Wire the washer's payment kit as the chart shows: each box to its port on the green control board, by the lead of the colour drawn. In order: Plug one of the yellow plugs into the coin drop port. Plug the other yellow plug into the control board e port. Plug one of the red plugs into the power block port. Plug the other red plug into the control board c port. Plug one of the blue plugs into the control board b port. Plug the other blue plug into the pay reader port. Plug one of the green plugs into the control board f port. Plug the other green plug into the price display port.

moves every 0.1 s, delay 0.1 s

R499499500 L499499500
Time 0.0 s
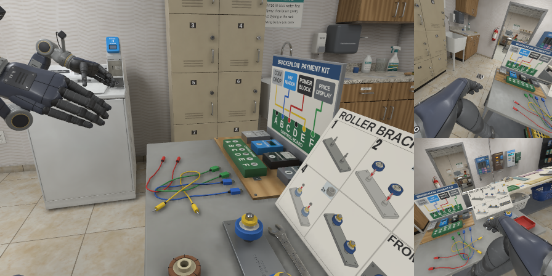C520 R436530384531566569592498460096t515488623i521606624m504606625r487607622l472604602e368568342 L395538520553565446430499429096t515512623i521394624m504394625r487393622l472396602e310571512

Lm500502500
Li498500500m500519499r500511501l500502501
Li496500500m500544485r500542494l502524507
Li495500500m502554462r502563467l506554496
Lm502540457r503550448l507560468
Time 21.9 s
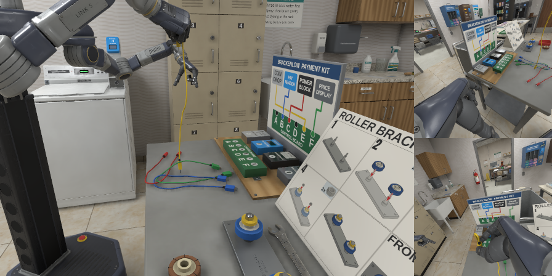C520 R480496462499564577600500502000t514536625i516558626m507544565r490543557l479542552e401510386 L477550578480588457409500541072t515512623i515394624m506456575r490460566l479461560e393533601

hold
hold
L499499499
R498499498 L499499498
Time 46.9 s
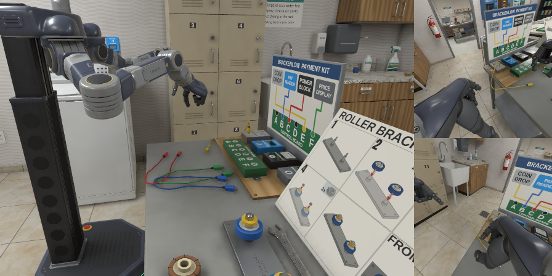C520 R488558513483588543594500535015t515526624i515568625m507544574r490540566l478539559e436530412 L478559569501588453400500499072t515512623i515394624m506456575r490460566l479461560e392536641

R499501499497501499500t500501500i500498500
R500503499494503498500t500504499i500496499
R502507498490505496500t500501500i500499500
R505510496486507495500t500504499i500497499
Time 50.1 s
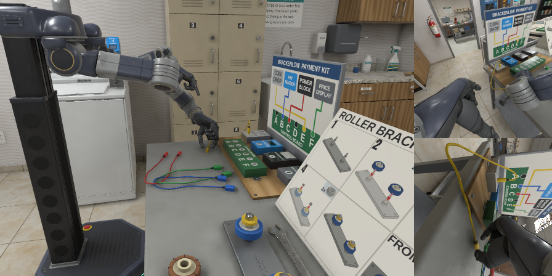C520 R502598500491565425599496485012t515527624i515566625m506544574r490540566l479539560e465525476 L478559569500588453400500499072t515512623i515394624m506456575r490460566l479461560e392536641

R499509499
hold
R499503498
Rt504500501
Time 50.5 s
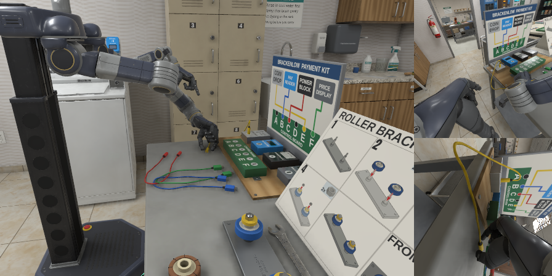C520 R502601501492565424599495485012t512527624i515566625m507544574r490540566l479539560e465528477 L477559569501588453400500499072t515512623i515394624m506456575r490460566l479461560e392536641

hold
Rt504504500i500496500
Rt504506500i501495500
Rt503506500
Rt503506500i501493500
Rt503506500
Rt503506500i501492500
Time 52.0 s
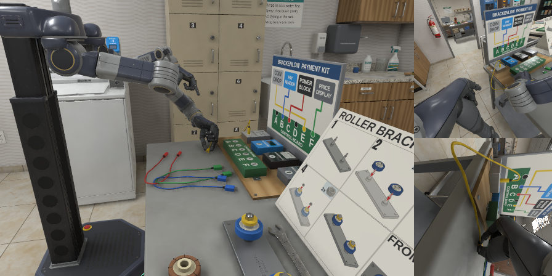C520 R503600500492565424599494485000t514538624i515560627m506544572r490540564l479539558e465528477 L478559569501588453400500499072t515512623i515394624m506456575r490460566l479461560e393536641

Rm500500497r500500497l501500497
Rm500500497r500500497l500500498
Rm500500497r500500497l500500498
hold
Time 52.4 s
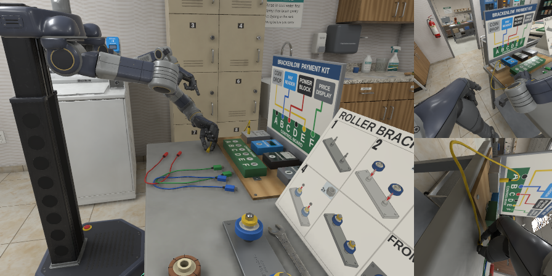C520 R503600500493565424599494485000t514538624i517560627m507544568r490540561l479539554e465528477 L477558569501588453400500499072t515512623i515394624m506456575r490460566l479461560e393536641

R496504499t502514495m500500497r500501497l500501498
R496501498
R495497498502500501500
R495491497504500501500m500501498r500501499l500501499
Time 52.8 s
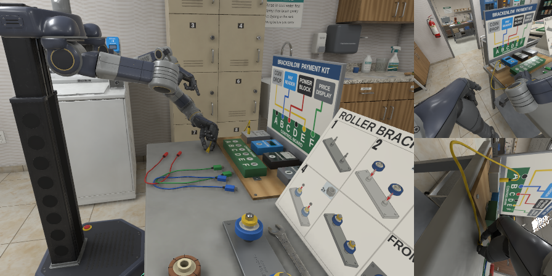C520 R502600500492565424599494485000t514538624i518559627m507544565r490541557l479540552e465527477 L478559569500588453400500499072t515512623i515394624m506456575r490460566l479461560e393536641

R497483496509500499500
R498478496514500498500t502511497i500485495r500501499l500501499
R499476494519499497500t502508498i499489497r499502499e502480460
R501475492523499497500t503509497i500489496m500500501r499501500l500500501e498481451
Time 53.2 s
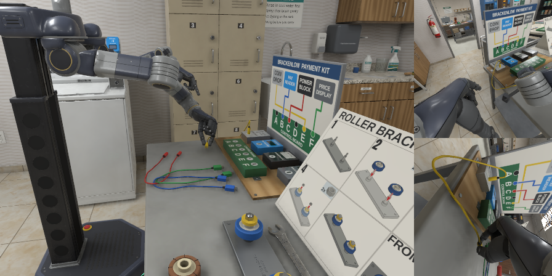C520 R501593500494576436599495485000t513536625i517558627m507545563r490542556l478542551e466523468 L478558569500588453400500499072t515512623i515394624m506456575r490460566l479461560e392536641

R501477487525497497500t503513496i501488496e492484443
R501479481525495497500t503515495i502487495l501500500
R500481475524493498500t502516495i502485495m500500499r500501499
R500483472524492500500t502517494i503484494l500500499
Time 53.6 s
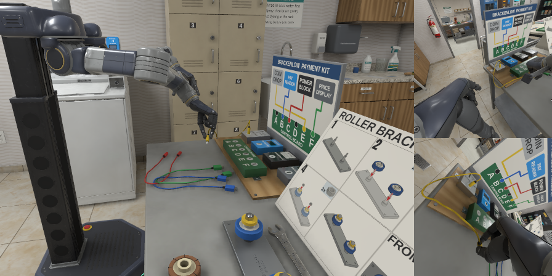C520 R502584494502595468599494489000t515536625i516557627m507545564r489542557l478542551e462515443 L478559569500588453400500499072t515512623i515394624m506456575r490460566l479461560e392536641

R500485470524491501500t502518494i503482494e454499432
R501485469524491501500e447501439
R501485470524490502500t502517494e444503449
R502486470524490503500
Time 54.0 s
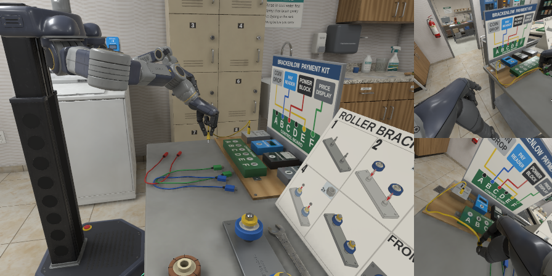C520 R503578483503600503600497501000t514536625i516557627m507545563r490543556l478542551e442514414 L478558568501588453400500499072t515512623i515394624m506456575r490460566l479461560e392536641

R503487470524490504500
R503487470523491505500
R504487473520492504500
R503489478517493504500
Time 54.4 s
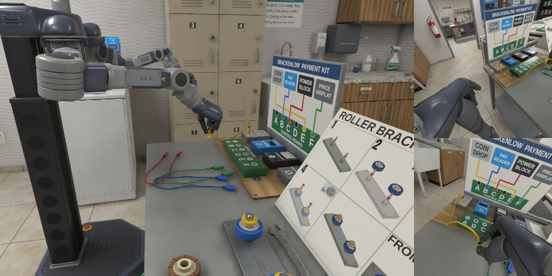C520 R503571472495593537599500514000t514536625i516557627m507545563r490543556l478542551e420517400 L478558568501588453400500499072t515512623i515394624m506456575r490460566l479461560e392536641

R501493485513494503500t502515495i503484494
R500496491509496502500t501510497i502489496
R499498496504498501500t501509497i501490497m500500501r500500501l501500501e500506501
Rt501510497i501490497r500499501e501499500
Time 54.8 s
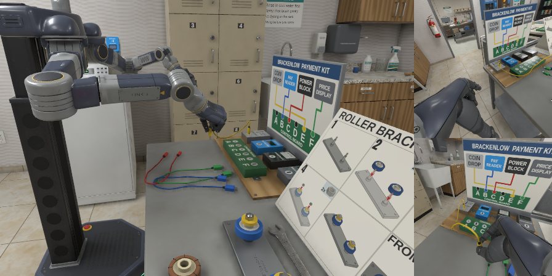C520 R504568466489585552598500522000t514536625i516558627m507545563r490543556l478542551e414527399 L478559568500588453400500499072t515512623i515394624m506456575r490460566l479461560e392536641

Rm500500502r500499501
Rl501500501
hold
hold
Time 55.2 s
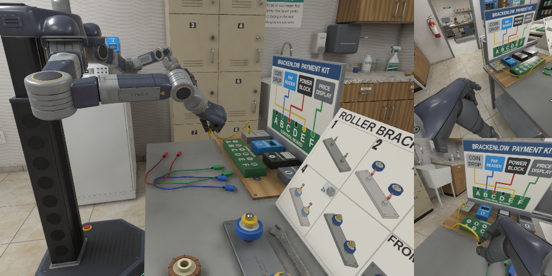C520 R504568466489585552598500522000t514536625i516558627m507545565r490542557l479541552e414527399 L478559568500588453400500499072t515512623i515394624m506456575r490460566l479461560e392536641

R499500501
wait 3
R502499500501500500500 L502500494
R506499498 L505501486499499500500
R511499497502500500500 L511503475
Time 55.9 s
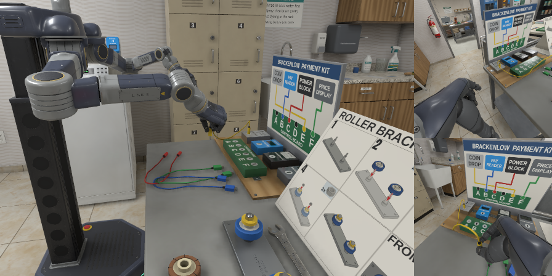C520 R504568466489585552598500522000t514536625i516558627m507545565r490542557l479541552e414527400 L478559567500588453400500499072t515512623i515394624m506456575r490460566l479461560e393536641

R516499495 L516505466498499500500
R520499494503501500500 L520506456498498500500e540500482
R523498493504501500500 L522507449498498499500e544500476
R525498492504501500500 L524507446497498499500e545503469
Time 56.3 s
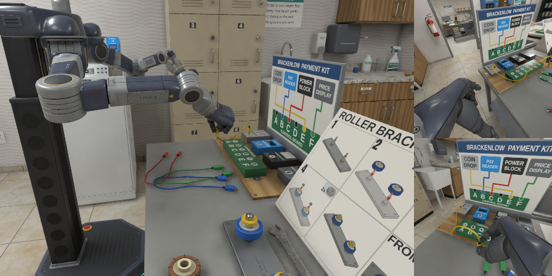C520 R511568464489583555598499521000t514536625i516558627m507545565r490542557l479541552e419529402 L485561553501587451400499497072t515512623i515394624m506456575r490460566l479461560e407536635

R525498492503501500500 L524507446497498499500e542504465
R524498493503501499500 L524506446497498499500e539503462
R524498494503501499500 L524506447497497499500e536502458
R524498493503501500500 L524507447497497499500e533502455
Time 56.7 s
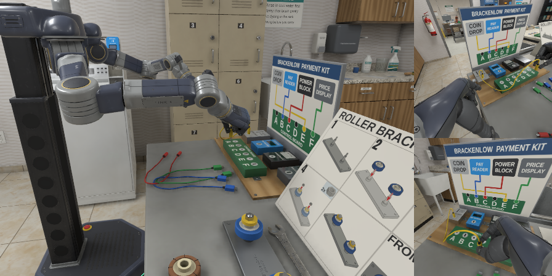C520 R523568461489580559598498520000t514536625i516558627m507545565r490542557l479541552e427531406 L495564528502585448400500495072t515512623i515394624m506456575r490460566l479461560e425537619

R524498493504501500500 L524507448497498499500e528501454
R521501494 L522506453497498499500e523499457
R518506495502501500500 L518504461497498499500e517498462
R512512497502501500500t500511497r500500501 L513502472
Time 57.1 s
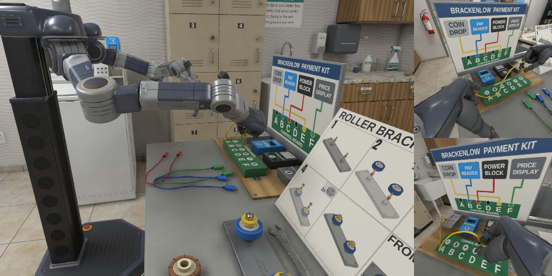C520 R534568457490577563598497519000t514536625i516558627m507545565r490542557l479541552e436531412 L506567505504583445400499492072t515512623i515394624m506456575r490460566l479461560e438537600

R507517499 L508501483499499499500
R503519500 L503500493
R500519501 L500499499
R499514501
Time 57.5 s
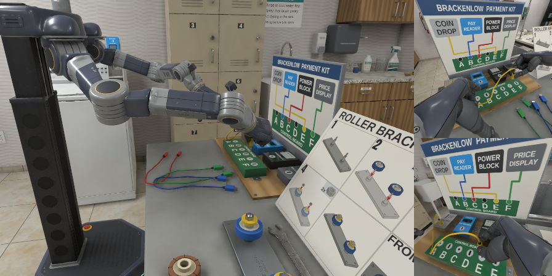C520 R538575456490575565598497518000t513536625i516558627m507545565r490542558l479541552e440535417 L510568496505582443400500490072t515512623i515394624m506456575r490460566l479461560e441537591

R498509501
hold
R499500500
R499499500
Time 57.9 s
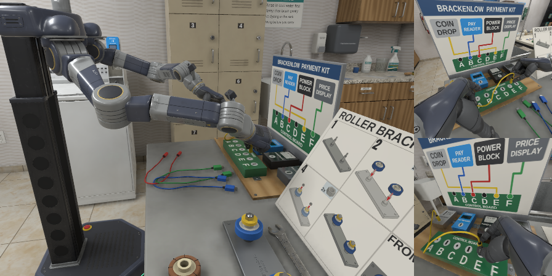C520 R538580456490575565598497518000t513536625i516558627m507545565r490542558l479541552e440537418 L510568496506582443400500490072t515512623i515394624m506456575r490460566l479461560e441537591

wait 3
R498498501
L499499502
hold
hold
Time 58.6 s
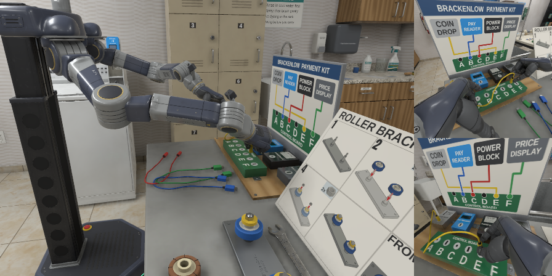C520 R538580456490575565598497518000t513536625i516558627m507545565r490542558l479541552e440537418 L510568496506582443400500490072t515512623i515394624m506456575r490460566l479461560e440537591

hold
R499501501500500501500
R498504502500500502500
R498505502499500502500t503511497
